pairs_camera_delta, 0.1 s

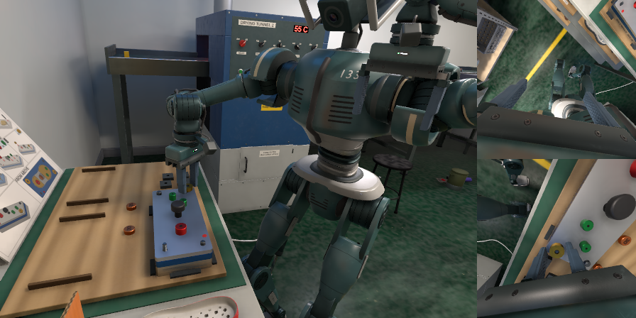R -134 69 729, -6 91 41, -50 32 -80, 36. L 281 -82 510, -7 91 40, -70 -33 63, 110. Base. Camera 444, 6 -91 -40

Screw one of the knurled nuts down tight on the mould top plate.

R: position x=+0 y=+0 z=+0 rotation rx=+1.9 ry=-27.7 rz=-12.1 grip=+6 | L: position x=+0 y=+0 z=+0 | base forward=+0 left=+0 turn_left=+0.0
